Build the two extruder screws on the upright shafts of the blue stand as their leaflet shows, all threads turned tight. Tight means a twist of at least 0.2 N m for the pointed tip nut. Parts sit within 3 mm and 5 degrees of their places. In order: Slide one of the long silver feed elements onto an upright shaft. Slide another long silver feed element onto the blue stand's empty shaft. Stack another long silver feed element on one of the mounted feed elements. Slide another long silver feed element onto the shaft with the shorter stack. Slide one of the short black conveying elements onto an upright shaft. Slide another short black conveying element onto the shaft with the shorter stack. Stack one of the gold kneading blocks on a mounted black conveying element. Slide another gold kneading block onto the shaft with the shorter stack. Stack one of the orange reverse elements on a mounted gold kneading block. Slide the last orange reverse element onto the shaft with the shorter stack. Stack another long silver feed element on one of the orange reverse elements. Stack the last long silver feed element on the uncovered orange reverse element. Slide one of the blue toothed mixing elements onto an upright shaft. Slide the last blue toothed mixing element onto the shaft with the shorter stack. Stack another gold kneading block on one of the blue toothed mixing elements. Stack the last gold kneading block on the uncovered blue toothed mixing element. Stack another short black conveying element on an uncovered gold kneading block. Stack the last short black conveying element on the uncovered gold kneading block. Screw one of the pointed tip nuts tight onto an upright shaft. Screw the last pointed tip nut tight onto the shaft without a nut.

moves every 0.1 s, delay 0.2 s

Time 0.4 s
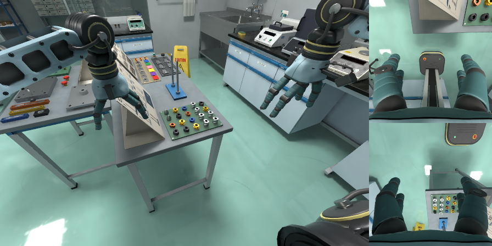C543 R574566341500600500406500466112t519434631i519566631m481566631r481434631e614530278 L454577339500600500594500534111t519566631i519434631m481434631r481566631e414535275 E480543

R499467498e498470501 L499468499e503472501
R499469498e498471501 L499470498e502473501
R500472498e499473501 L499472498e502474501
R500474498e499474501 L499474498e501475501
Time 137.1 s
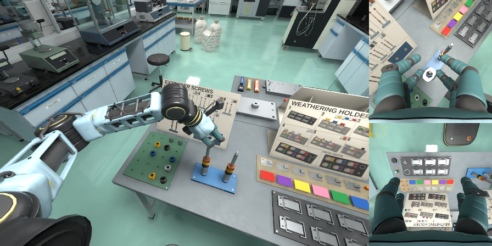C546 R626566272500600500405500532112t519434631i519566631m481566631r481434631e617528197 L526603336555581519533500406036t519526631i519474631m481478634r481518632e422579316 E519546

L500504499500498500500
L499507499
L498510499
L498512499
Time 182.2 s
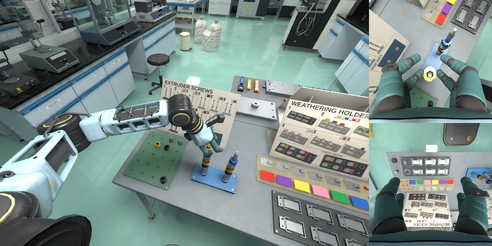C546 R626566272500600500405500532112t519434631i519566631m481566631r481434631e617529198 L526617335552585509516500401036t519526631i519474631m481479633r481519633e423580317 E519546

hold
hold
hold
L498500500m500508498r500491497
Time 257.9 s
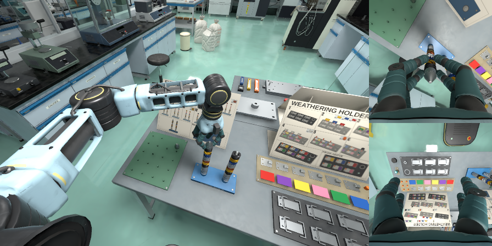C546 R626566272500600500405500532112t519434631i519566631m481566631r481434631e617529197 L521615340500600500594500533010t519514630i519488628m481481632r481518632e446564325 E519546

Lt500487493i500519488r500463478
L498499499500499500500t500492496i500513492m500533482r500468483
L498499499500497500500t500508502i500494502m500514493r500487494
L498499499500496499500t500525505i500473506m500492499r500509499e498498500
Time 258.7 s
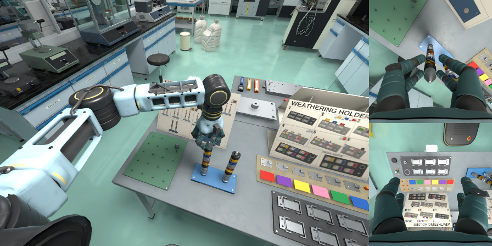C546 R626566271500600500405500532112t519434631i519566631m481566631r481434631e617529197 L521615339500600500593500538034t519528631i519477630m481476631r481523631e446563325 E519546

L493499493500445500500e495501500
L493499491500436500500t500499500m500501500r500499500
L494499490500432500500t500499500i500501500
L496499489499431500500t500499500
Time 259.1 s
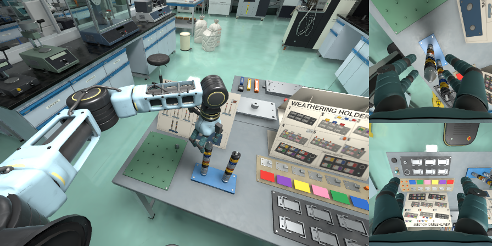C546 R626566271500600500405500532112t519434631i519566631m481566631r481434631e617529197 L519615338500600500567500574053t519535631i519465631m481466631r481534631e444564325 E519546

L498500488499431500500t500499500
L501499489499430500500e503502500
L504499489500430500500t500499500i500501500
L506499490500430500500
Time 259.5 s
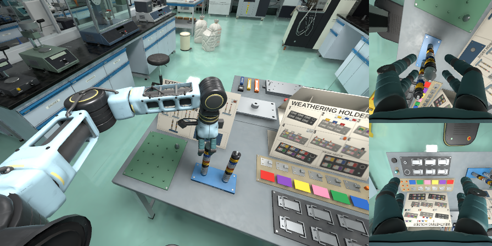C546 R626566271500600500405500532112t519434631i519566631m481566631r481434631e617529197 L518615334500600500486500599052t519534631i519466631m481467631r481533631e442566324 E519546

L507499492500431500500
L508499495499431500500
L509499497500431499500
L509499499500430499500e511504499
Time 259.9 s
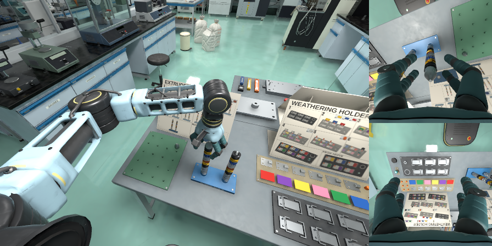C546 R626566271500600500405500532112t519434631i519566631m481566631r481434631e617529197 L520614331500600500414500552050t519533631i519466631m481467631r481533631e444567324 E519546

L509499501500430500500e511503499
L508499504500430500500e511502499
L508500506500431500500
L506499508500431499500
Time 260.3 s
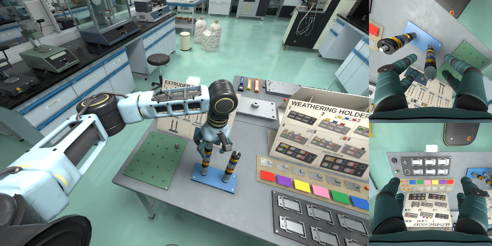C546 R626566271500600500405500532112t519434631i519566631m481566631r481434631e617529197 L524614331500600500406500466050t519533631i519467631m481467631r481533631e448569324 E519546

L504499509501431499500
L501499509501430500500
L499499510501430500500e504503499
L497499510500431500500e501503499
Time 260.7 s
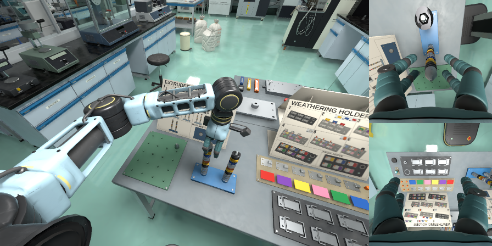C546 R626566271500600500405500532112t519434631i519566631m481566631r481434631e617529197 L527614334500600500466500406050t519533631i519467631m481467631r481533631e452570323 E519546

L494499509500431499500e498505499
L492499508500431500500e497505499
L490499506501430500500
L490499505501438500500
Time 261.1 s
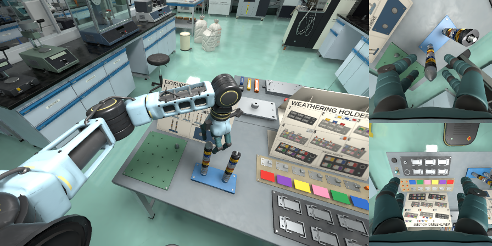C546 R626566271500600500405500532112t519434631i519566631m481566631r481434631e617529197 L527614337500600500552500415050t519533631i519467631m481467631r481533631e452572323 E519546

L491499502500450500500
L493499500500467500500
L496500500500483500500
hold
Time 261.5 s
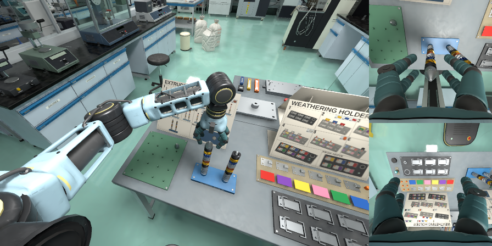C546 R626566271500600500405500532112t519434631i519566631m481566631r481434631e617529197 L524614340500600500597500477050t519533631i519467631m481467631r481533631e451575322 E519546

hold
L499499499
hold
hold
L499502499500501500500t500493500i500507500m500507500r500493500
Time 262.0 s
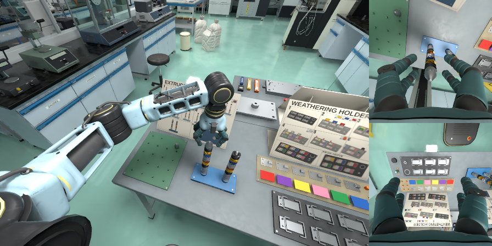C546 R626566271500600500405500532112t519434631i519566631m481566631r481434631e617529197 L523614340500600500600500492050t519533631i519467631m481467631r481533631e450575322 E519546

L499505499500502500500t500488500i500512500m500512500r500488500
L499504499500503500500t500488500i500512500m500512500r500488500
L499502499500503500500t500487500i500512500m500512500r500488500
L499500499500503500500t500489500i500512500m500512500r500488500
L499499499500503500500t500496498i500506498m500506498r500495498
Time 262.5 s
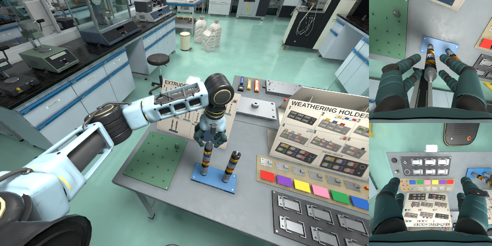C546 R626566271500600500405500532112t519434631i519566631m481566631r481434631e617529197 L523615340500600500599500490030t519523631i519476631m481476631r481524631e450576322 E519546

Lt500498498i500506497m500508497r500492497
L499500499500503500500m500508496
Lt500498499i500503498m500509496r500491497
L500499499501505500500t500498499i500503499m500510496r500490496
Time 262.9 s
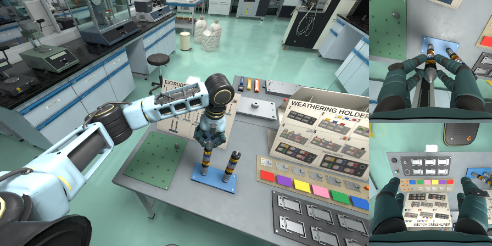C546 R626566271500600500405500532112t519434631i519566631m481566631r481434631e617529197 L523615340500600500599500486012t519514630i519486630m481481631r481519631e450576322 E519546

L501499499501515500500t500497499i500504499m500511496r500489496
L503499498500529500500i500504499m500512496r500488496
L505499496500546500500t500497499i500504498m500514495r500487495
L506499494500560500500i500504498m500515494r500485494e505491502
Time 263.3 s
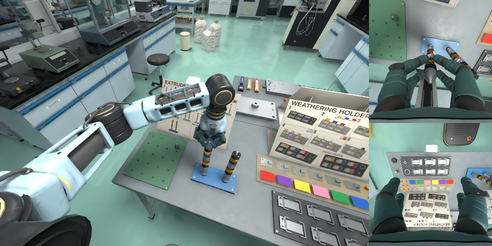C546 R626566271500600500405500532112t519434631i519566631m481566631r481434631e617529197 L524615340500600500598500478005t519512629i519490628m481482631r481518631e451575322 E519546

L506499492500567500500t500497499i500504498m500517494r500484494e504490502
L504500490500569500500t500497499i500504498m500518493r500482493e502491502
L502499488500570499500t500497498i500505498m500518492r500481492e501493502
L500499488499570499500t500497498i500505498m500519492r500480492e499493502
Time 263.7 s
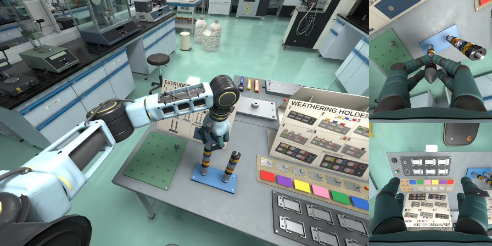C546 R626566271500600500405500532112t519434631i519566631m481566631r481434631e617529197 L526615338499600501562501422000t519509628i519494626m481483630r481519631e452573322 E519546

L498499489499570500500t500503501i500497502m500511496r500488496
L499499489500570500500t500508503i500489504m500503499r500498499
L497500490500570500500
L492500491500570500500t500497499i500504498m500516494r500484494
